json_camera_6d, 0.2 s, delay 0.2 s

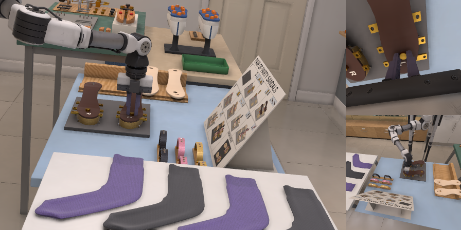R -133 -13 1848, -11 93 34, 99 9 7, 15. Base. Camera 687, 12 -93 -34
{"arm": {"position": [-0.133, -0.013, 1.848], "rotation": [-0.032, -0.342, 0.939, 0.993, 0.094, 0.068], "gripper": 0.015}, "base": [0.000, 0.000, 0.000]}

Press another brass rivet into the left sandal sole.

{"arm": {"position": [-0.133, -0.012, 1.848], "rotation": [-0.030, -0.343, 0.939, 0.993, 0.094, 0.067], "gripper": 0.029}, "base": [0.000, 0.000, 0.000]}
